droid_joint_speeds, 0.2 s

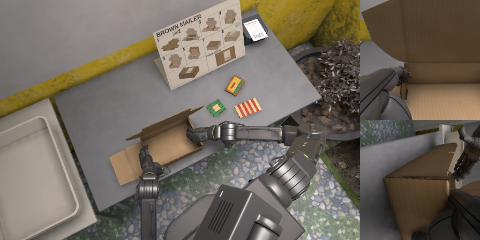R joints 2 56 -42 113 29 -23 -41, 433 -202 812, 65 -13 -75, 19 98 -1, 4, tips 10 33 102, 19 49 104, 3 49 105, -11 48 102, -24 49 92. L joints 0 15 -33 115 11 -56 56, 426 -8 856, 2 -62 -79, -100 -8 4, 81, tips 13 31 89, 17 -110 90, 3 -111 91, -10 -112 88, -26 -105 70. Torso joints 780. Base. Camera 145 100 2050, 28 -22 -93, -62 -78 0

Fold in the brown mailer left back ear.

[0.00, 0.00, 0.00, 0.00, 0.00, 0.00, 0.00, 1.00, 0.000, 0.000, 0.000, 0.000, 0.000, 0.000, 0.000, 0.000, 0.000, 0.000, 0.000, 0.000, 0.000, 0.000, 0.000, 0.01, -0.01, -0.01, -0.06, 0.00, 0.05, -0.01, 0.00, 0.000, 0.000, 0.000, 0.000, 0.000, 0.000, 0.000, 0.000, 0.000, 0.000, 0.000, 0.000, 0.000, 0.000, 0.000, 0.000, 0.000, 0.000, 0.00]
